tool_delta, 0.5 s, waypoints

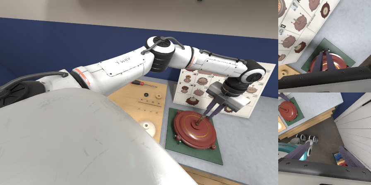R 401 97 -236, 0 100 0, 65 0 -76, 128. L 353 451 283, 0 100 0, 51 0 -86, 15. Base. Head 49 46. Camera 527, 0 72 70, 100 0 0

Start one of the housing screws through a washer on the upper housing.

R500500500 L391338496500499456504 B500500500 E499500
